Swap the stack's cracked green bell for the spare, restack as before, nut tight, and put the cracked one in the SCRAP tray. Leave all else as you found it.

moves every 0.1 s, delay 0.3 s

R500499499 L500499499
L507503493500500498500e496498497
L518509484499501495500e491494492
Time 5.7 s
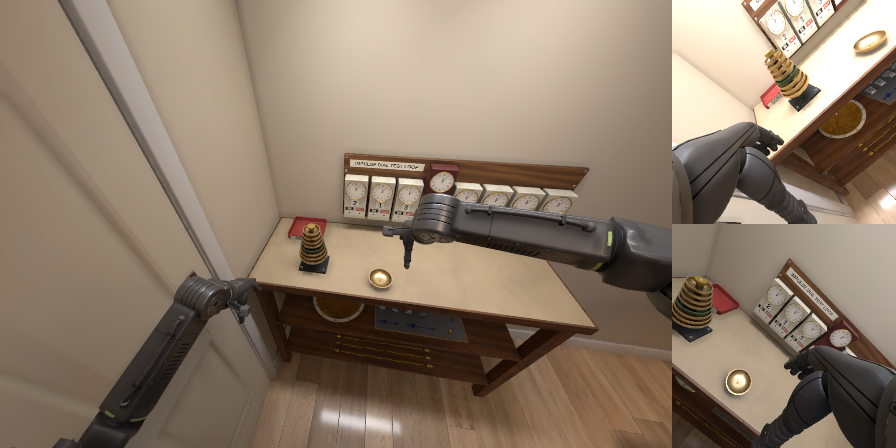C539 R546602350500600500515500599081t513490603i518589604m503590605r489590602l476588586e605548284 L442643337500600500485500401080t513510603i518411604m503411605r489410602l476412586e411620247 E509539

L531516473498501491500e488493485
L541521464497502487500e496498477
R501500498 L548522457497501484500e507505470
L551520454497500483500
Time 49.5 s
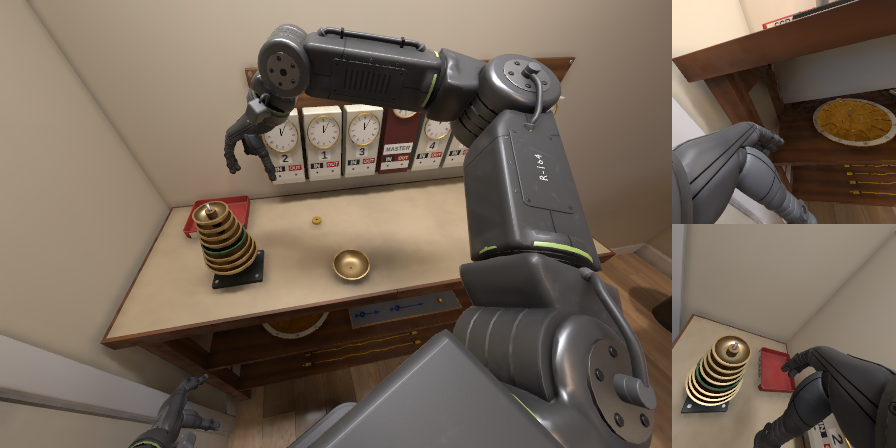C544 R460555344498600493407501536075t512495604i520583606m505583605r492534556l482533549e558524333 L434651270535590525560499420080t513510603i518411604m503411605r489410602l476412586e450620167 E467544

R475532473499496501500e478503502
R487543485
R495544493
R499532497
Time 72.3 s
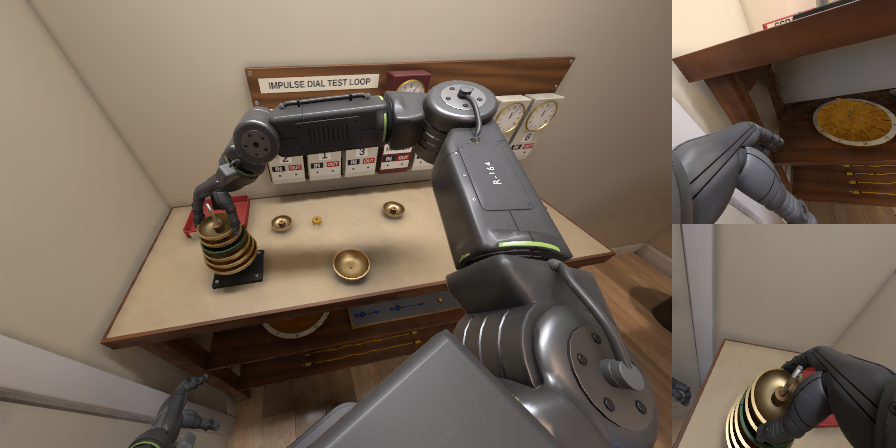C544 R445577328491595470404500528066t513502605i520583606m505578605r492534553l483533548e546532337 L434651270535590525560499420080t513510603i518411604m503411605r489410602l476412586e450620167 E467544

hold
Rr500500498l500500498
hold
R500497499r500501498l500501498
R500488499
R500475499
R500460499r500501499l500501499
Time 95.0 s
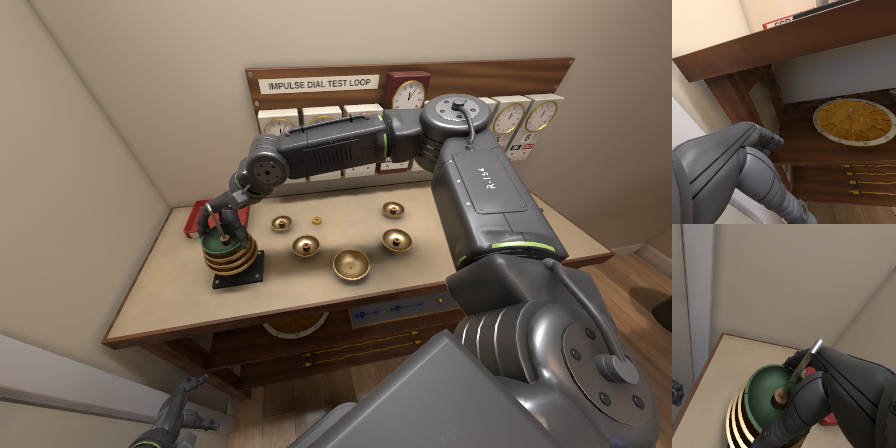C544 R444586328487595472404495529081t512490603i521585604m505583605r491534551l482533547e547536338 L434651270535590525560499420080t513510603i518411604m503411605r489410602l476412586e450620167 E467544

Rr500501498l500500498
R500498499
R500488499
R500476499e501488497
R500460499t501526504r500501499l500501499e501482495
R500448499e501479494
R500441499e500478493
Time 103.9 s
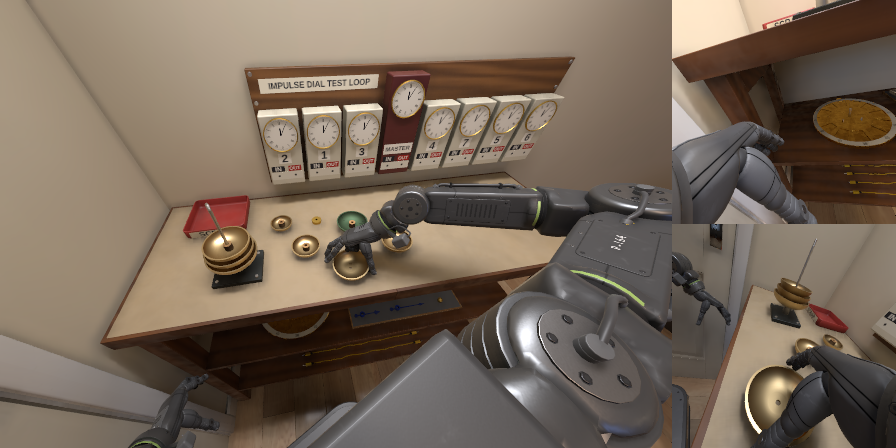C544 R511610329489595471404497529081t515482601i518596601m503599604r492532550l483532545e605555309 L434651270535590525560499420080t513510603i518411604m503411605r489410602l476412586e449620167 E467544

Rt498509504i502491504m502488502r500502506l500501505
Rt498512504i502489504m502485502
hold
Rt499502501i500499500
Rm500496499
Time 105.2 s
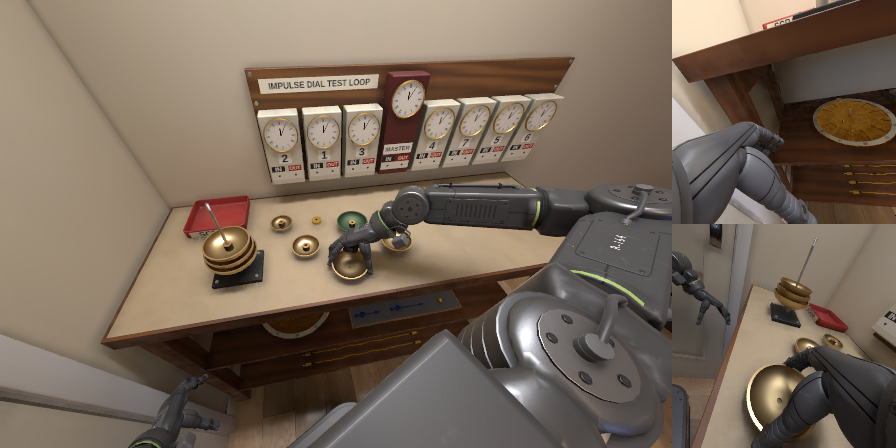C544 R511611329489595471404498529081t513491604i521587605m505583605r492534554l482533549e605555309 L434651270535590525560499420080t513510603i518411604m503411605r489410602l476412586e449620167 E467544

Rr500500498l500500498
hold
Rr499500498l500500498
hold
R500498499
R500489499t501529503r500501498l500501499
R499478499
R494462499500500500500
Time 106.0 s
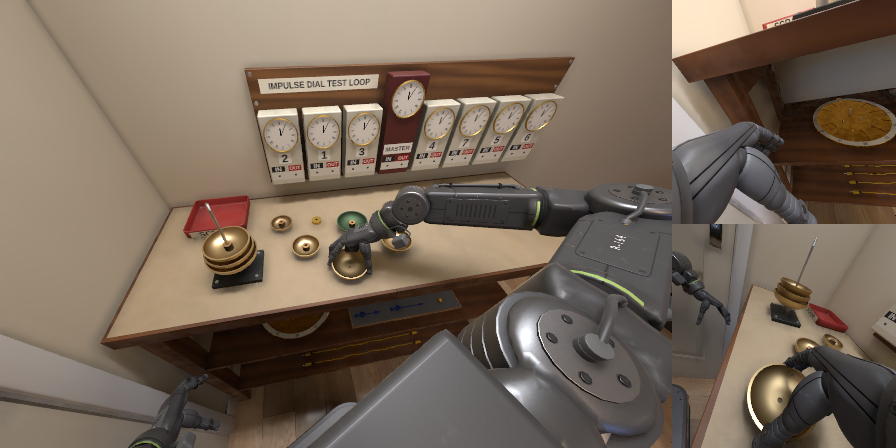C544 R511611329489595471404498529080t513492604i521587605m505582606r492533549l482533545e605555309 L434651270535590525560499420080t513510603i518411604m503411605r489410602l476412586e449620167 E467544

R487449499
R475444499i497482503r500501499l500501499
R464444498
R456447498
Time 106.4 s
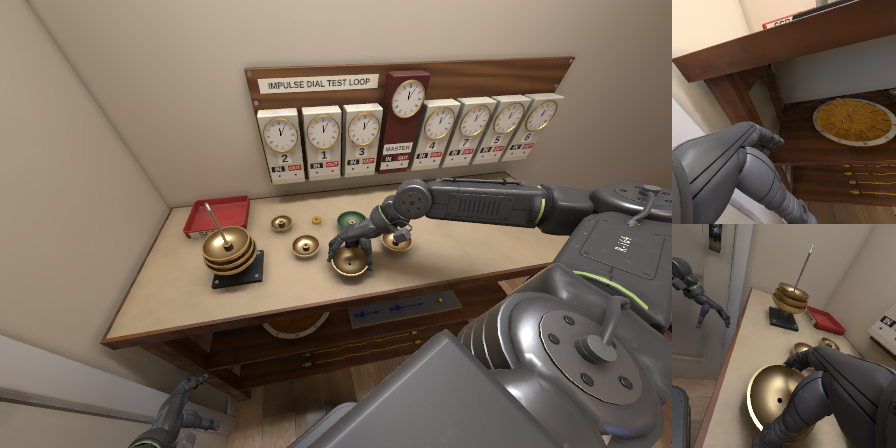C544 R510605329489595471404498530080t513492604i521587605m505582606r492534548l482534544e606555308 L434651270535590525560499420080t513510603i518411604m503411605r489410602l476412586e449620167 E467544

R452448498
R451448498e458474535
R451448498
R451448498
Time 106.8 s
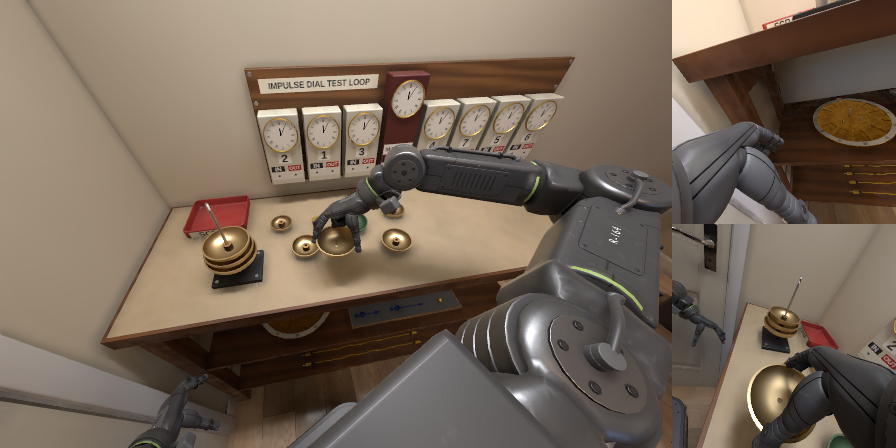C544 R501588329489595471404498529080t513492604i520587605m504582606r492535547l482535543e599551316 L434651270535590525560499420080t513510603i518411604m503411605r489410602l476412586e449620167 E467544

R451448498
R450449498
R448452497500499501500
R445460497e444471514
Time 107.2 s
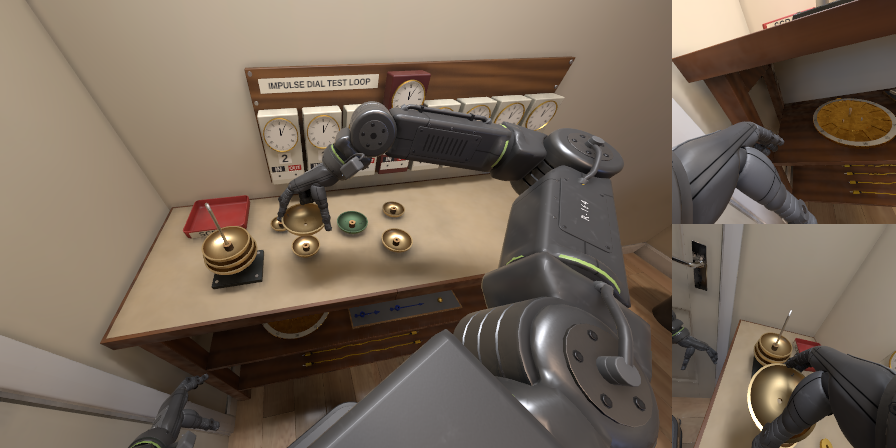C544 R485572329490595471404498529080t513492604i520587605m504582606r492535547l482535543e585543327 L434651270535590525560499420080t513510603i518411604m503411605r489410602l476412586e450620167 E467544

R442469497e442474511
R439482496e441479508
R440493496t500528503m502485499r500501500e442485506
R448505497
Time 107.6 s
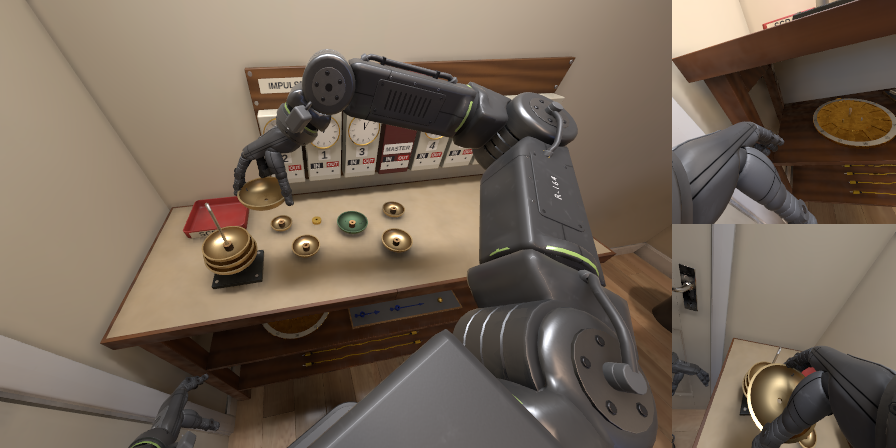C544 R469557329490595471404498528080t513492604i520587605m504582606r492535547l482535543e568534333 L434651270535590525560499420080t513510603i518411604m503411605r489410602l476412586e450620167 E467544

R460513498
R476514498
hold
hold
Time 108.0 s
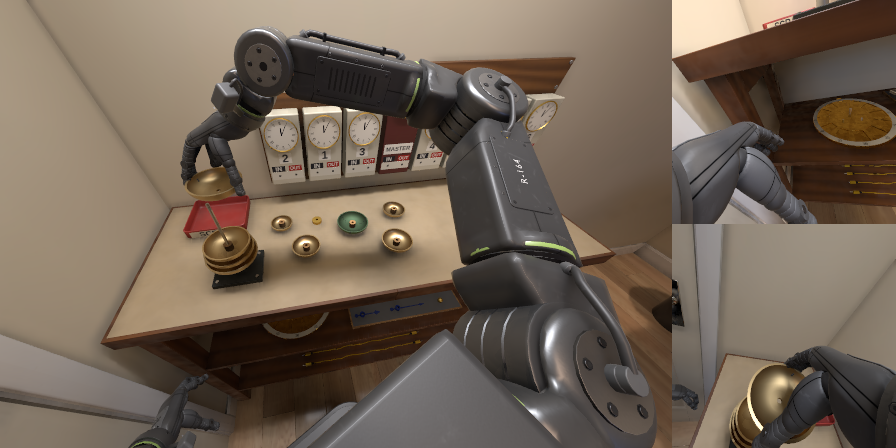C544 R450553328490595470404499528081t512492604i520587605m505582606r492536547l482535543e550528335 L434651270535590525560499420080t513510603i518411604m503411605r489410602l476412586e450620167 E467544

hold
hold
hold
hold
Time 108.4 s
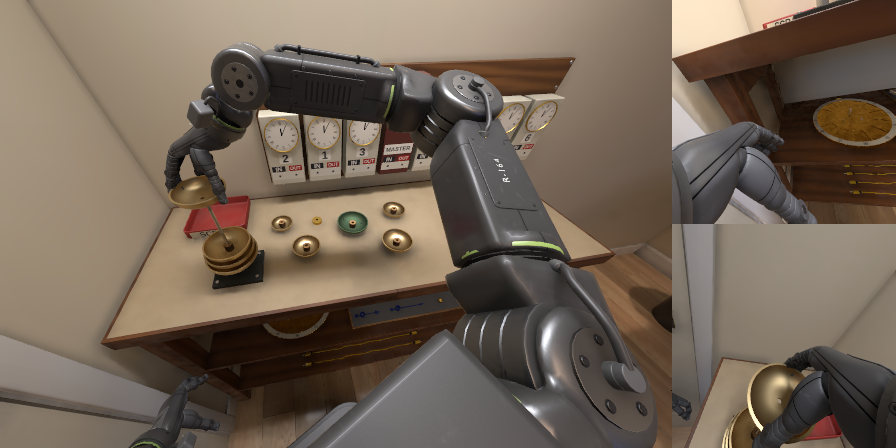C544 R444557327489595471404498528081t512492604i520587605m505582606r492536547l482535543e545529336 L434651269535590525560499420080t513510603i518411604m503411605r489410602l476412586e450620167 E467544

hold
R502499500
hold
hold
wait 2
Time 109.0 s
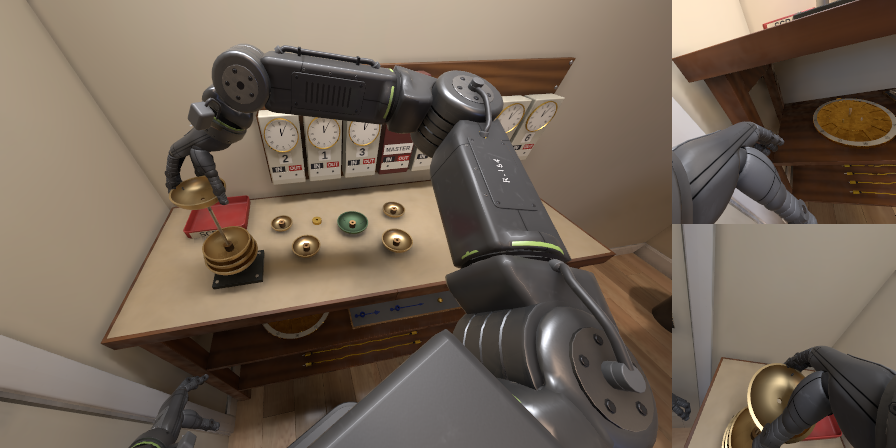C544 R444557327489595471404498528081t512492604i520587605m505582606r492536547l482535543e545529336 L434651269535590525560499420080t513510603i518411604m503411605r489410602l476412586e450620167 E467544

R501499499
R502501498
R503502498
R503503498
R502504499
R501505499
R501505499
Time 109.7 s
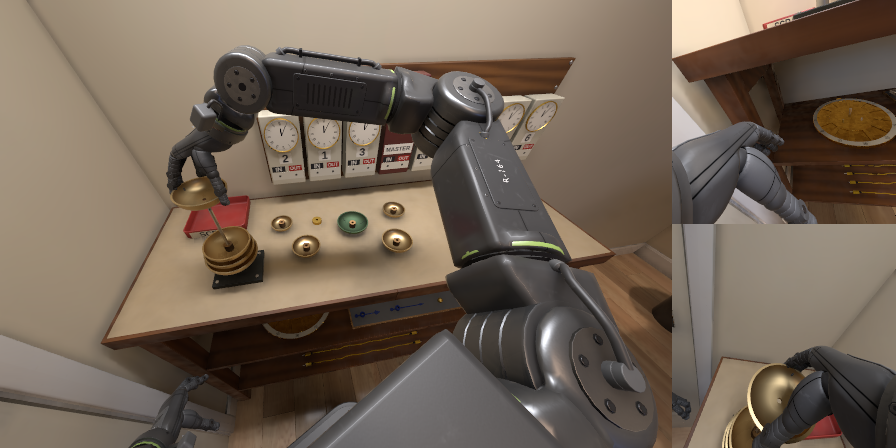C544 R444557327489595471404498528081t512492604i520587605m505582606r492536547l482535543e546529336 L434651269535590525560499420080t513510603i518411604m503411605r489410602l476412586e450620167 E467544

R501505499
R501503499
hold
hold
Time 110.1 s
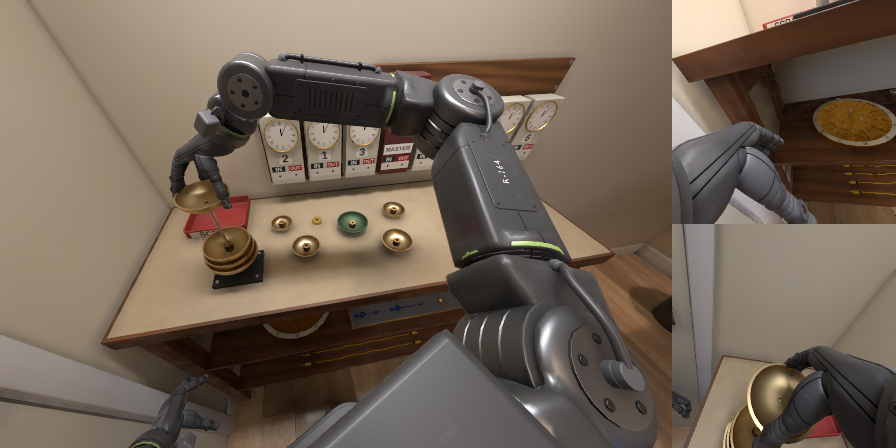C544 R445559327489595471404498528081t512492604i520587605m505582606r492536547l482535543e546530336 L434651269535590525560499420080t513510603i518411604m503411605r489410602l476412586e450620167 E467544

hold
R501512499
R501526499
R501538499e501515504
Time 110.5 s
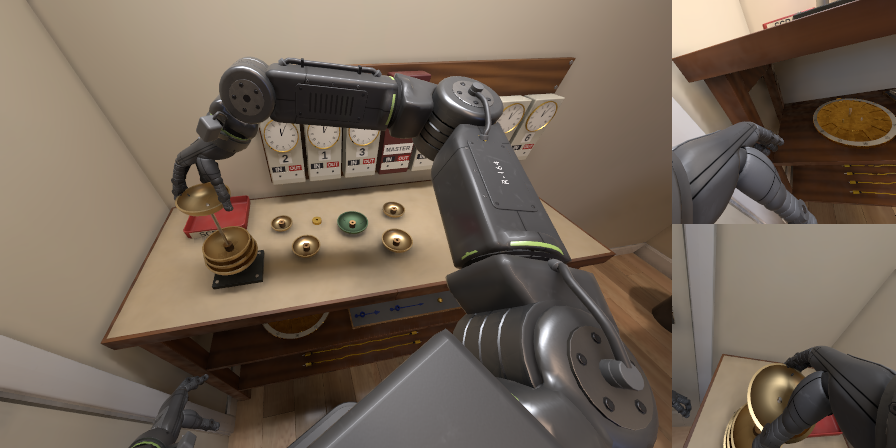C544 R445560327489595471404498528081t512492604i520587605m505582606r492536547l482535543e546531337 L434651269535590525560499420080t513510603i518411604m503411605r489410602l476412586e450620167 E467544

R501543499t502528503e501516504
R501544499e501517504
R501544499e500515503
R501539499e499515503
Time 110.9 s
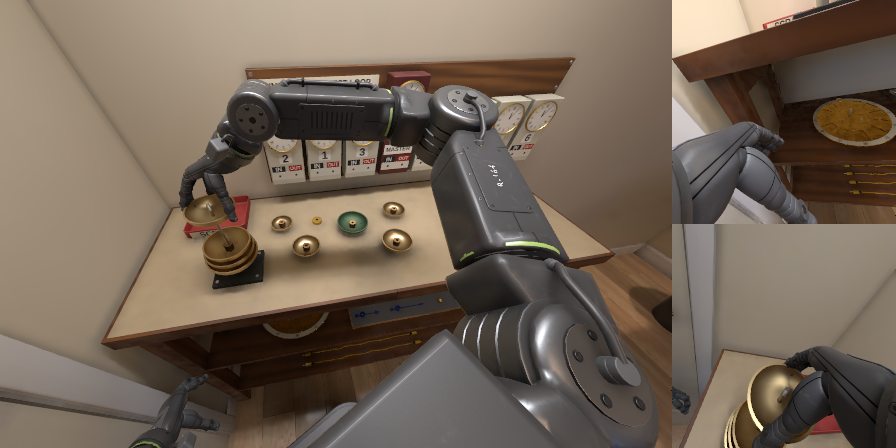C544 R445569327489595471404498528081t512492604i520587605m505582606r492536547l482535543e547533337 L434651269535590525560499420080t513510603i518411604m503411605r489410602l476412586e450620167 E467544

R501532499
R501520499
hold
hold
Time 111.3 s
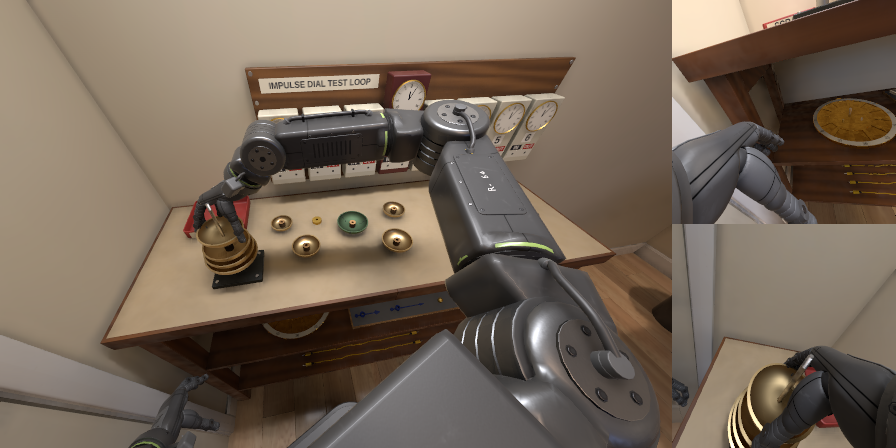C544 R445582327489595471404498528081t513492604i520587605m505582606r492536547l482535543e547538338 L434651269535590525560499420080t513510603i518411604m503411605r489410602l476412586e450620167 E467544

hold
hold
Rt501501500i500503499m500507500r500497501l501498502
Rt500486494i501510496m501512498
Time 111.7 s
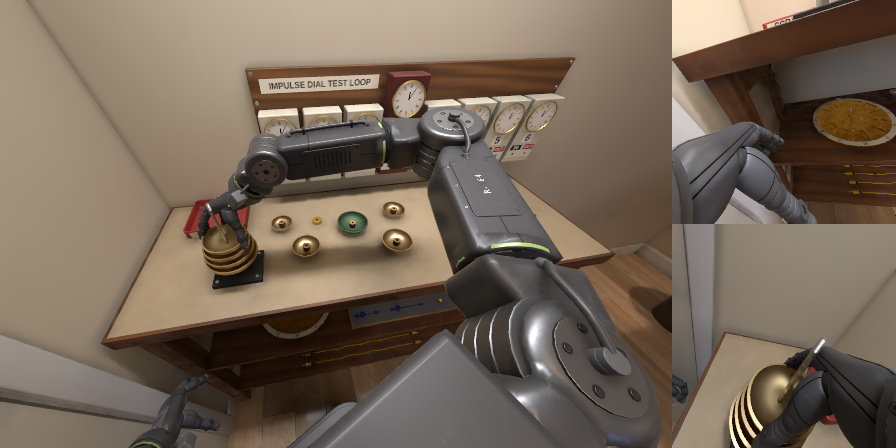C544 R445586327489595471404498528080t513492604i520587605m505582606r492536547l482535543e547541339 L434651269535590525560499420080t513510603i518411604m503411605r489410602l476412586e450620167 E467544

Rt500482492i502511496m501512498r500497501l501498502
Ri502510495m501512497r500498501
Rt500496498i500505498m499509498l501499501
Rt500501500i498501499m498505499
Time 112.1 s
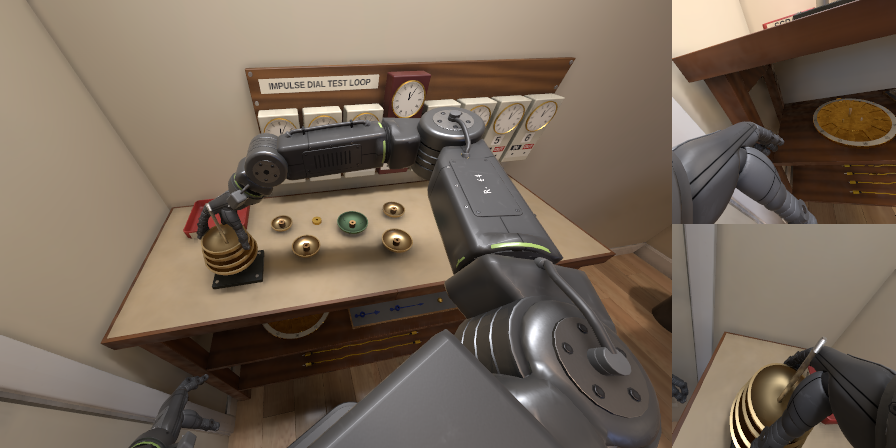C544 R445586327489595471404498528081t513485601i521593602m506590605r492533548l482533545e547541339 L434651269535590525560499420080t513510603i518411604m503411605r489410602l476412586e450620167 E467544

R501500499t500503501i497499500m498502500
Rt500504503
Ri499498501m499499501
Rt500502501i499498501
